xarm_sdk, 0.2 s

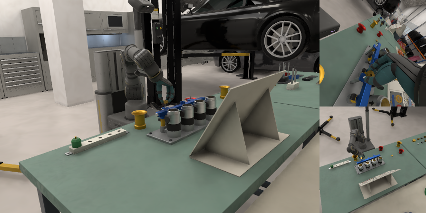R 449 -149 140, 0 0 -100, 18 98 0, 16, tips 12 23 104, 18 50 106, 4 53 106. Base. Camera 1188 -921 419, -68 68 -28, 71 70 -4
arm.set_servo_cartesian([448.6, -148.8, 140.0, -179.8, 0.1, 169.9])
arm.set_gripper_position(171)
arm.move_thumb(12.4, 22.8, 104.4)
arm.move_index(17.6, 50.2, 105.9)
arm.move_middle(3.5, 53.1, 105.6)
base.move(0.0, 0.0, 0.0)

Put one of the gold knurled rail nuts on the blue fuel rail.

arm.set_servo_cartesian([448.3, -148.8, 135.2, -179.8, 0.1, 169.9])
arm.set_gripper_position(12)
arm.move_thumb(14.2, 36.9, 100.4)
arm.move_index(16.9, 40.0, 102.5)
arm.move_middle(3.3, 48.0, 103.3)
base.move(-0.2, 0.1, 0.0)
